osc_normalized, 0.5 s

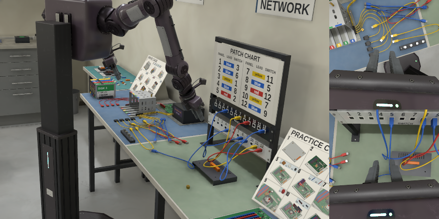R 247 -553 228, 49 -18 -85, -35 -94 0, 23. L 350 48 286, 28 -32 -90, -77 -64 -1, 23. Base. Camera -1178 -1419 805, 76 57 -31, 61 -79 4

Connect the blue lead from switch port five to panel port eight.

[-0.163, 0.323, -0.162, -0.015, -0.066, 0.580, 0.59, 0.003, -0.002, -0.001, 0.000, 0.000, 0.000, 0.58, 0.000, 0.000, 0.000]
